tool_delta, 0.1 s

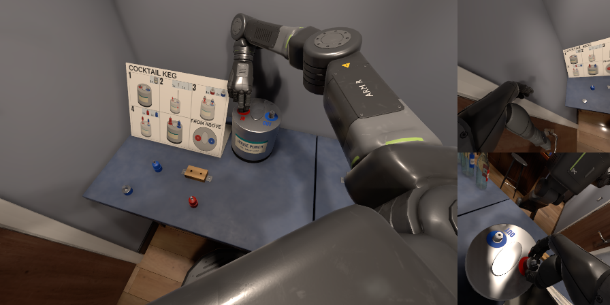R 54 444 519, 0 100 0, -12 0 -99, 24, tips 15 26 124, 24 65 125, 6 65 125, -10 42 56, -22 42 51. L -464 50 110, 0 100 0, 40 0 -92, 96, tips 15 12 123, 21 -106 124, 4 -106 125, -13 -107 122, -28 -104 102. Base. Head -23 54. Camera 661, 0 81 58, 100 0 0

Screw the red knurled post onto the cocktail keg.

R500499501500499552485t501513496i499495499m500493497r500500500l501499500 L501500500500500500500 B500500500
